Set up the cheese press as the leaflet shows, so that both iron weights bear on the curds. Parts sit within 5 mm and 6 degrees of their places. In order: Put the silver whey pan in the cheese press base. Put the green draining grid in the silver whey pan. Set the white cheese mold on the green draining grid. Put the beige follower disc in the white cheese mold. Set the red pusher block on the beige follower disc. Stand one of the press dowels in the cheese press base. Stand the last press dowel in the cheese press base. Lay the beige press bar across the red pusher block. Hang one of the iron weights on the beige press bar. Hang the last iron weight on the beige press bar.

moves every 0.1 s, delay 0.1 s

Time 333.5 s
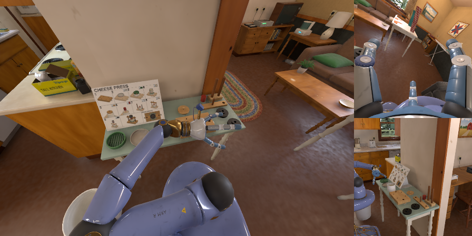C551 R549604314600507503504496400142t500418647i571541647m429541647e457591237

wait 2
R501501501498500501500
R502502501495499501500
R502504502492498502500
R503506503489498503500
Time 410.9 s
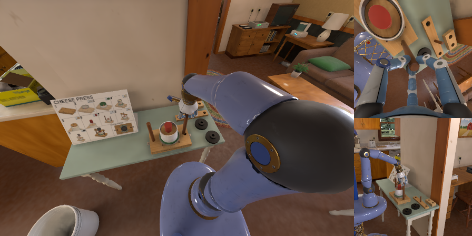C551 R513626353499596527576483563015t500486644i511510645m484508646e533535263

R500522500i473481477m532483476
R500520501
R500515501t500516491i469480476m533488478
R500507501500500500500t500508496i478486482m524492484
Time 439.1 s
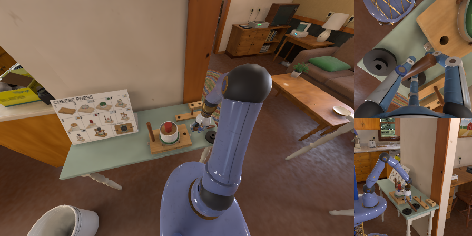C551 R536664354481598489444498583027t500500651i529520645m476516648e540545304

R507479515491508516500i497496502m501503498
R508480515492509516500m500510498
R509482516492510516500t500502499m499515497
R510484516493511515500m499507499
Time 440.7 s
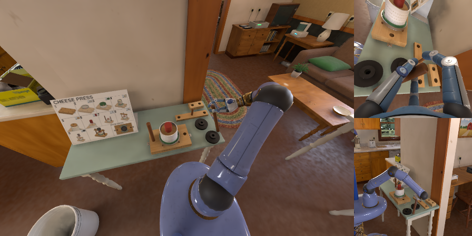C551 R556640375410544507507499600028t500505648i526516647m477519646e574567315

R505499502499504504500
R502500501500502502500
hold
hold
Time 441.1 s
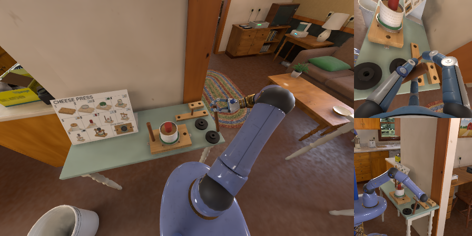C551 R557640376409540510511501599028t500505648i526516647m477519646e576568315

R501499499501500501500
R503497496502500502500
R506496492505500503500
R508495489507500505500
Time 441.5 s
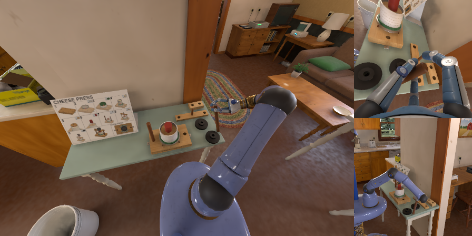C551 R558639375408538511511498599028t500505648i526516647m477519646e576568314

R510494486509500507500
R511494483511500509500
R511494481512500510500
R511496481513500510500
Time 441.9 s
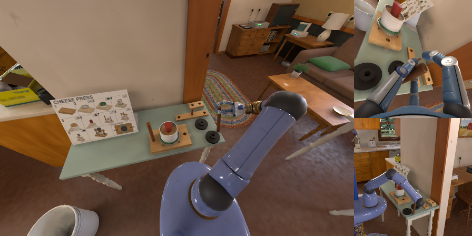C551 R563636368405526516513485598028t500505648i526516647m477519646e581568310

R508498483512500509500m499499500
R505499487509500508500m498498500
R503500491506500506500m498497500
R502501494504500504500m498498500
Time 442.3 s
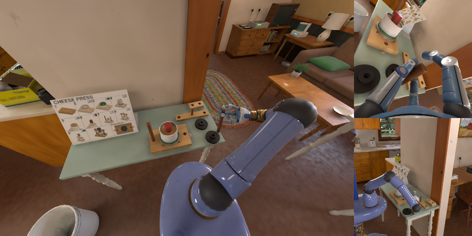C551 R566635362403510520516471594028t500505648i526516647m475517646e588572305

hold
Rm499499500
hold
hold
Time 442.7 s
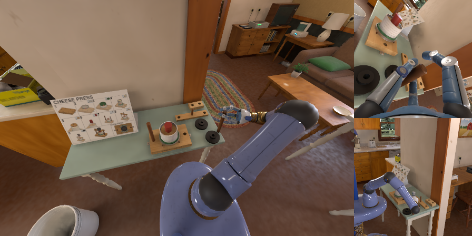C551 R566635361402508520517469594028t500505648i526516647m474515646e589572305

R500499500501500500500
hold
hold
hold
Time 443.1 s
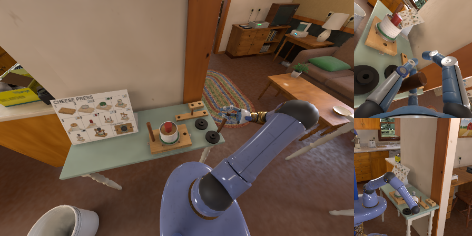C551 R566635361402508520517469593028t500505648i526516647m474515646e589572305

hold
hold
hold
hold
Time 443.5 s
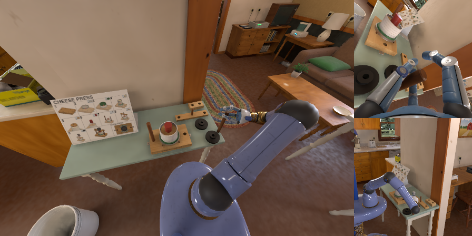C551 R566635361402508520517469593028t500505648i526516647m474515646e589572305

hold
hold
hold
hold
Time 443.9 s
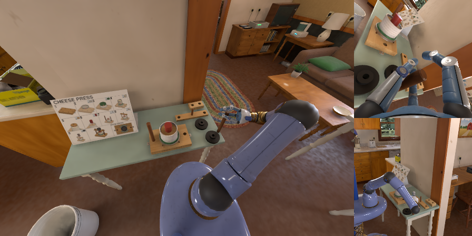C551 R566635361402508520517469593028t500505648i526516647m474515646e589572305

Rt500497501i505502500m495503500
Rt500488504i511506500m488507500
Rt500488504i511506500m488507500
Rt500488504i510506500m490506500
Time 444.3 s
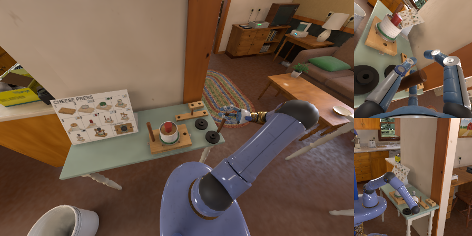C551 R566635361402508520517469593040t500496651i535520647m465520647e589572305

Rt500488503
Rt500488502
Rt500487502
Rt500488501
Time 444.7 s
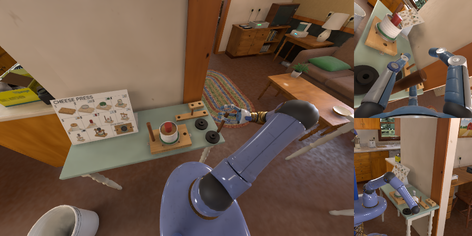C551 R566635361402508520517469593058t500481655i540523647m460523647e589572305

Rt500490499
Rt500491499
Rt500491498
Rt500491498
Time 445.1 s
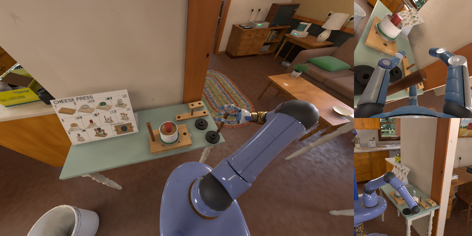C551 R566635361402508520517469593065t500471654i540523647m460523647e589572305

Rt500492497
R500497502t500492497
R501493505t500492496
R501485505t500492496
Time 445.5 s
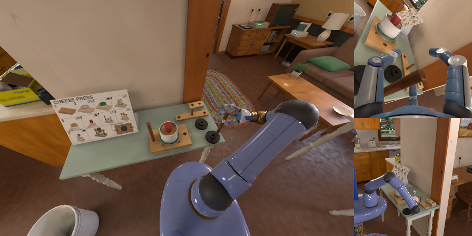C551 R566634362402508520517469593072t500461651i540523647m460523647e589572305

R500477503t500494497
R500470502
R500466502
R500468501e495487488
